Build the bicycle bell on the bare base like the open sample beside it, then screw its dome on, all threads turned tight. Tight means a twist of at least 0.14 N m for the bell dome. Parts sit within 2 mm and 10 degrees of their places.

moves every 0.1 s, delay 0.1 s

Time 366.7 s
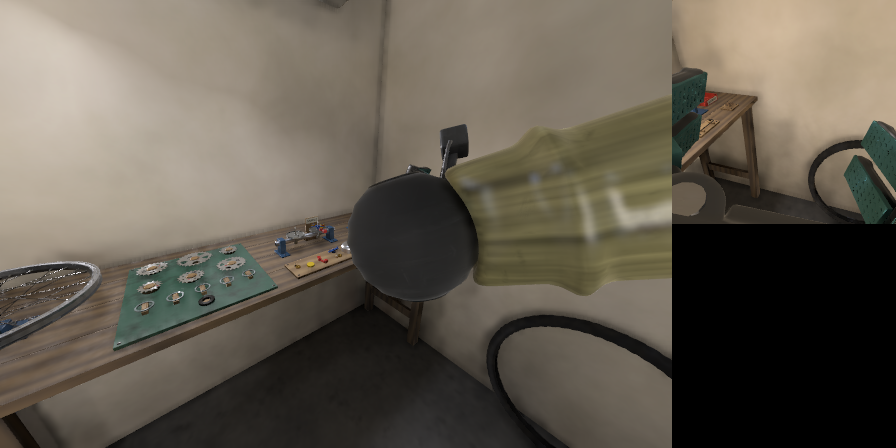C520 R545525331560507580575529441112e605480222 E540519

hold
B501500502
B503500509
B506500518
B510500527
R499500501 B513500535
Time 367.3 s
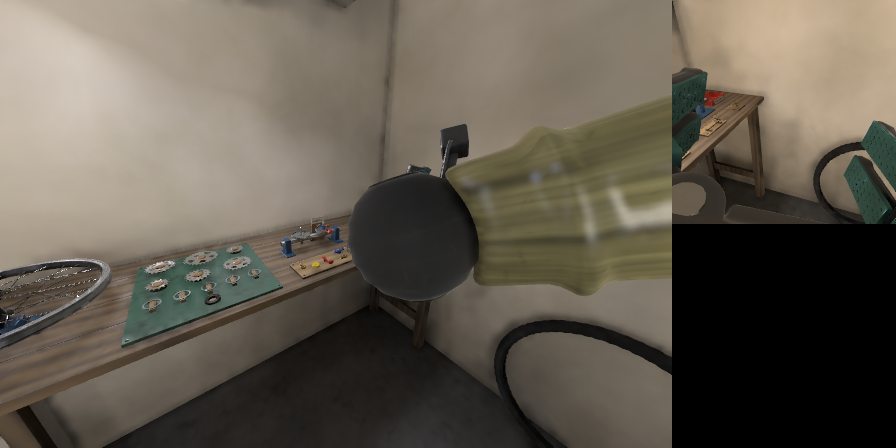C520 R545524331560507580575529441112e604480221 E540519

B516501543
R499500501 B519501551
B521501557
B523501563
B525502569
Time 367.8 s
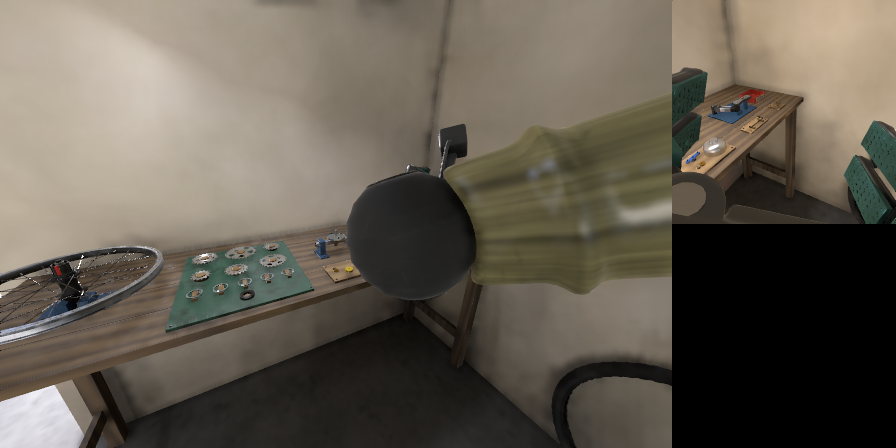C520 R545525331560507580575529441112e604480219 E540519

R499500501 B527502574
B529502576
B530502578
B530502581
B530502582
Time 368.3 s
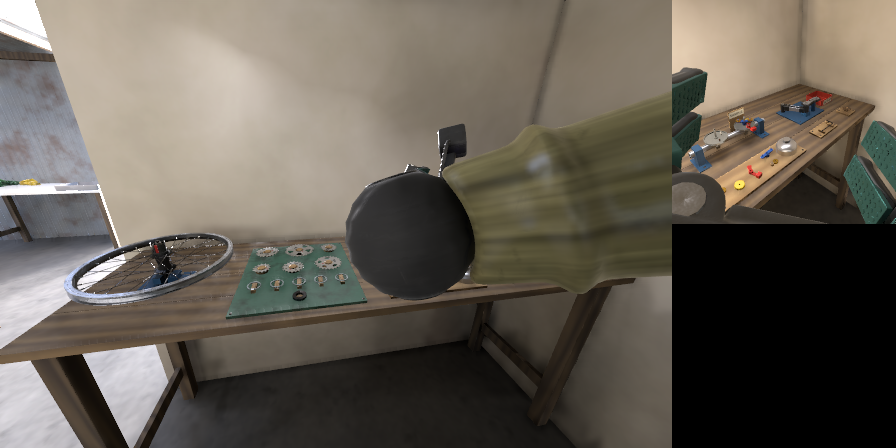C520 R544524331560507580575529441112e603480218 E540519

B530502582
R499500500 B530502581
B529502579
B528502575
B527502571
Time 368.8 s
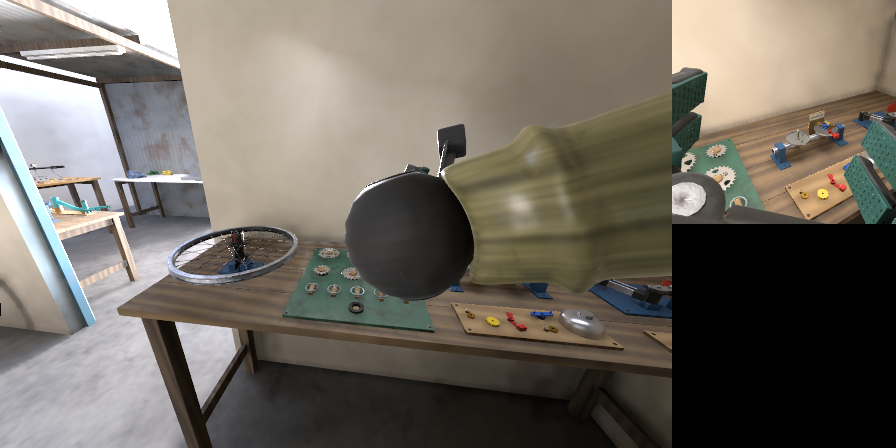C520 R544525331560507580575529441112e603480218 E540519

B525502566
B522502560
B520501553
B518501546
R501500500 B515501539
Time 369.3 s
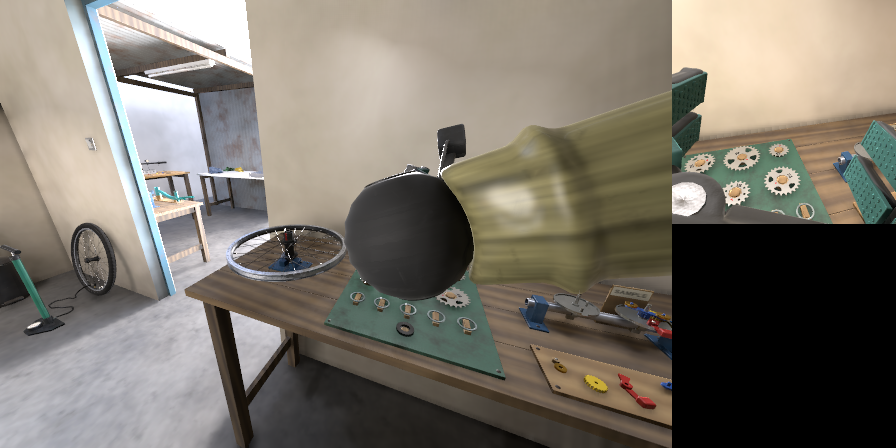C520 R544524331560507580575529441112e604480220 E540519

B511501531
B508501522
R500499498 B505501514
hold
hold
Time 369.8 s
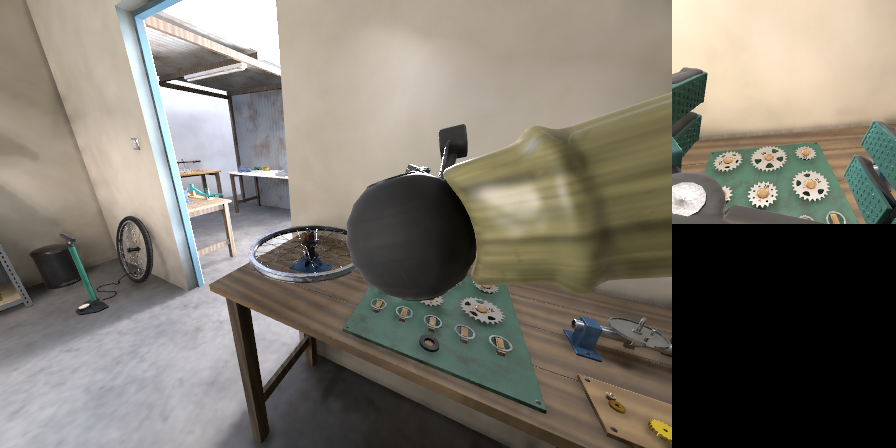C520 R545525331560507580575529441112e604480222 E540519

hold
R500500500
hold
hold
hold
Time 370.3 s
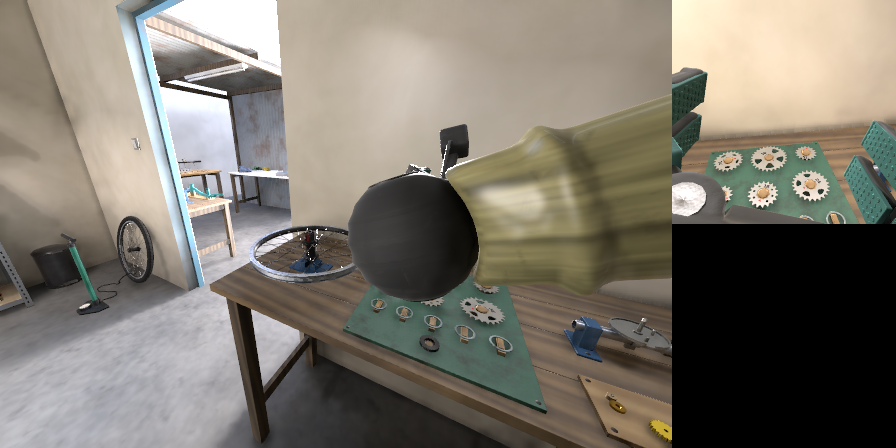C520 R545525331560507580575529441112e605480222 E540519

hold
B500500500 E497500
E480500
E451500
E416500
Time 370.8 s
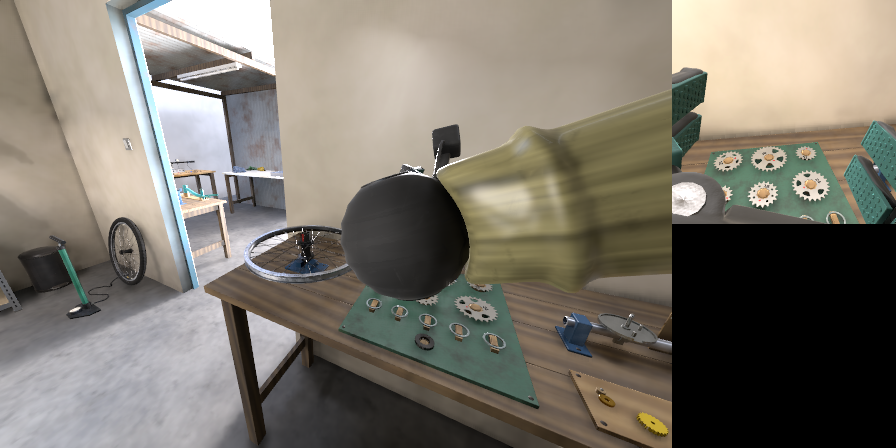C520 R540525333556507582578529444112e605480227 E538519

E387500
E370500
E368500
E382500
E410500
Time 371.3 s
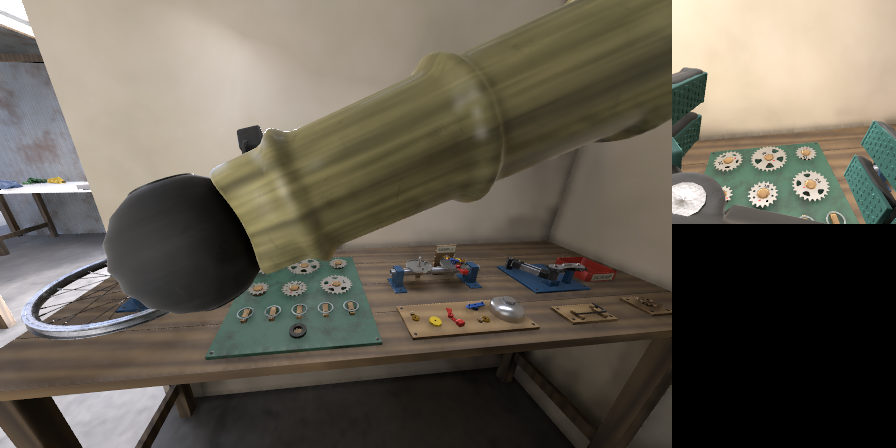C520 R470525338499507600596529499112e584480289 E502519

E446500
hold
hold
hold
hold
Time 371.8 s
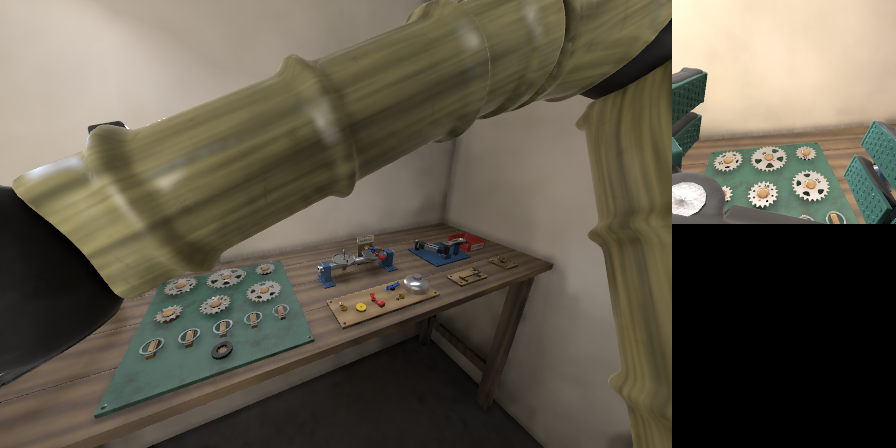C520 R443525328474507596593529523112e566480308 E488519

hold
hold
R508501505499499499500
R516503511498497497500
R526505518496495495500
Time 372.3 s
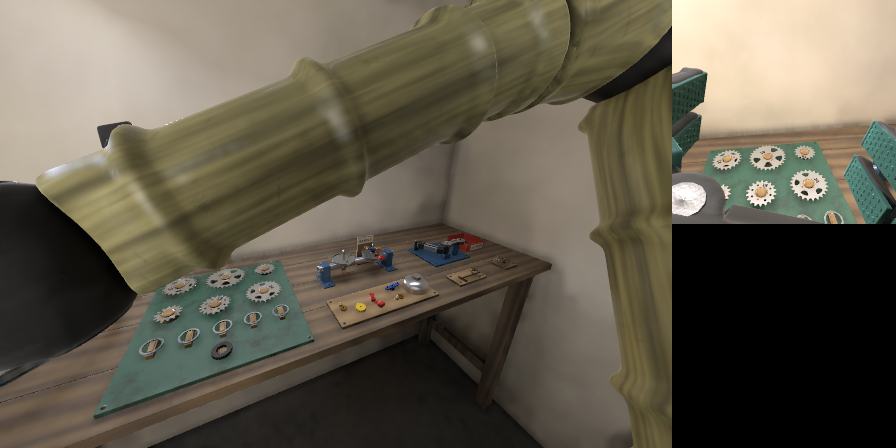C520 R445525330473508596593528524112e568481309 E488519

R532506523494494494500
R537507526493492492500
R541508528492491490500
R543508529491490489500
R542508529490489489500
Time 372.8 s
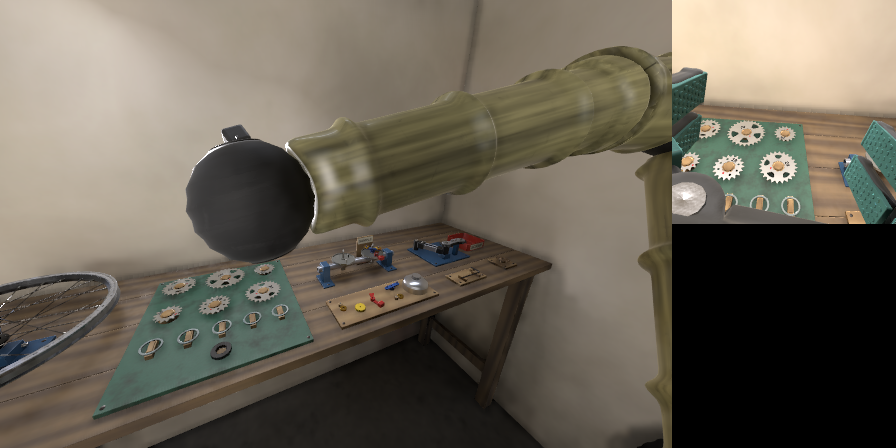C520 R464529343462525589592518534112e598495315 E488519

R540508528490489489500
R539509527490489489500
R539509527490489489500e546543497
R539509527490489489500
R539510527490489488500
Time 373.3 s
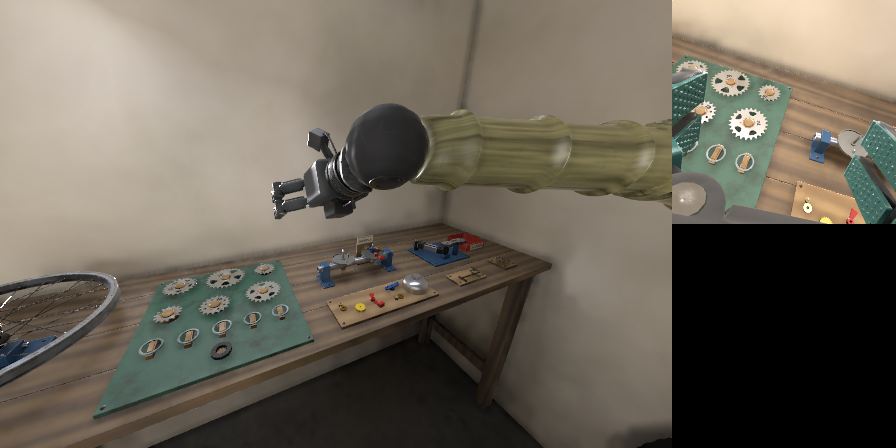C520 R486534358453549573586507551112e630519314 E488519

R539510527490489488500
R540511527491490489500
R541513528491490489500
R541514528491490489500
R539513527492491489500e510521502
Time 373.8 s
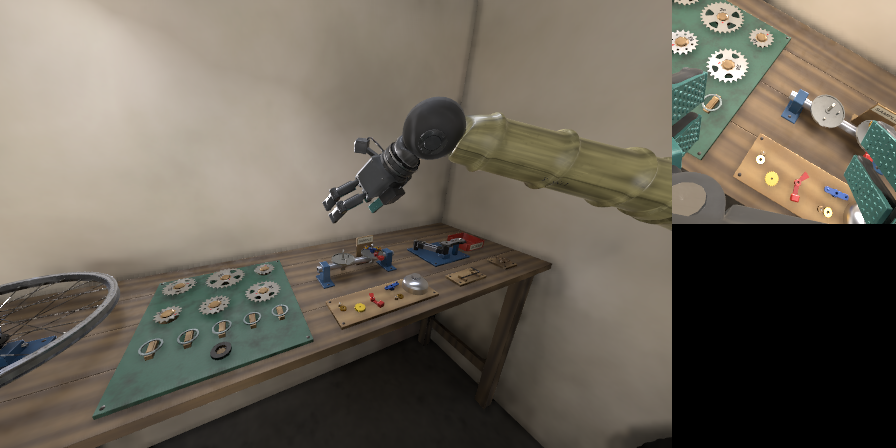C520 R508540372452570552575502567112e645536311 E488519

R535512524493493491500
R529510521495494493500
R522508516496496495500
R515506510498498496500
R507503505499499498500
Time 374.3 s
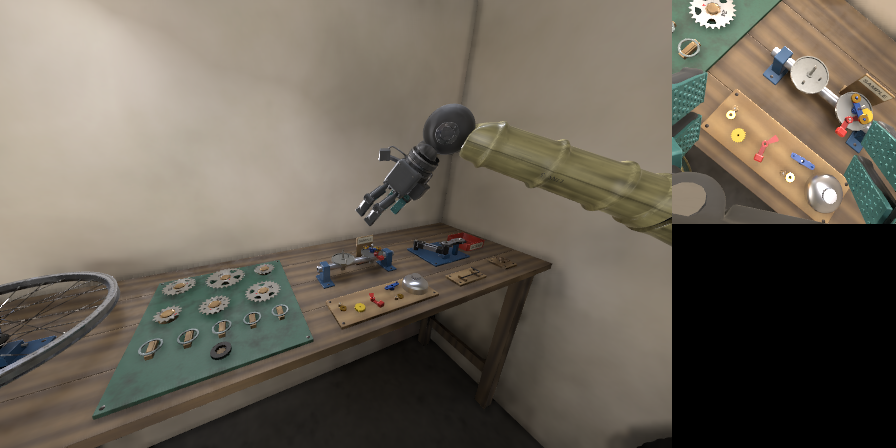C520 R525546383456581538566501575112e649544311 E488519

hold
R499500500
hold
hold
hold
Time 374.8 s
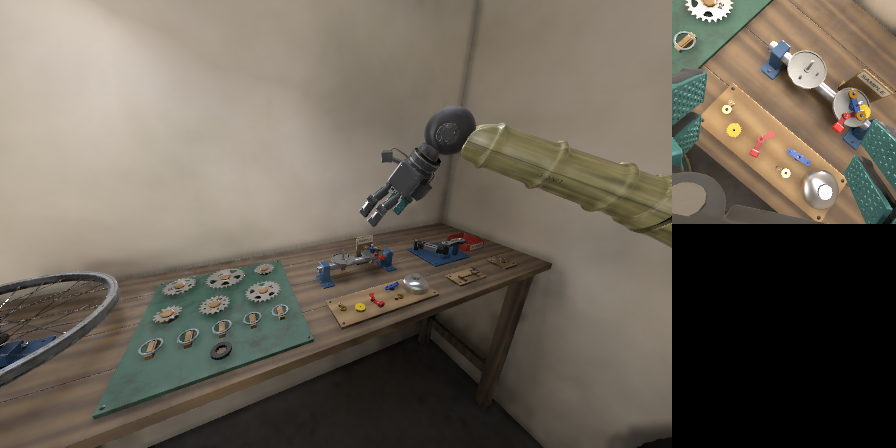C520 R526547384456582538566500576112e650545311 E488519

R499499499
hold
hold
hold
R499508499499501499460
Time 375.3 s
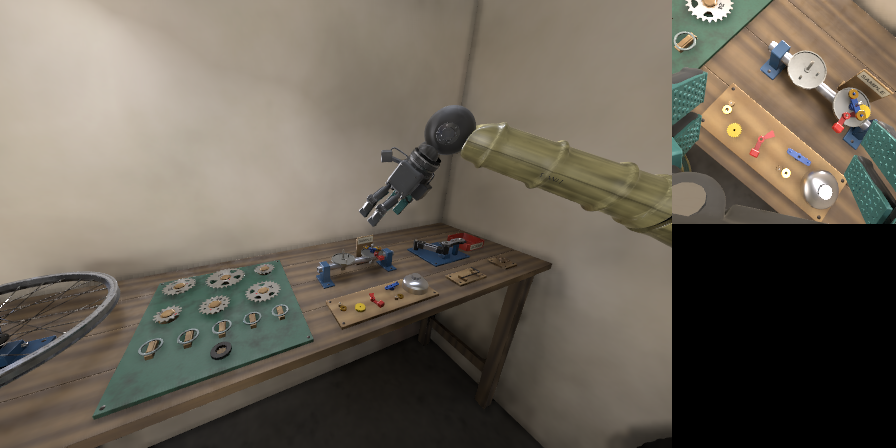C520 R526546384456582538566500575112e650545311 E488519

R500518498498502498460
R501527497498503497460
R501533496497504497460
R501540495495505496460
R502545494494506495473
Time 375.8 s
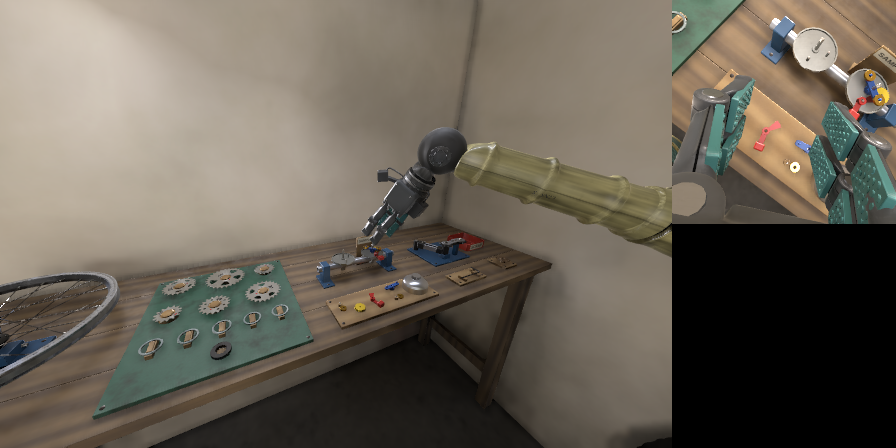C520 R526559383462585536570501572051e651547311 E488519

R502548494494506494500
R502547494494506494500e498508507
R501543495494506494500e497508509
R501539497495505495500
R500531497496504497500
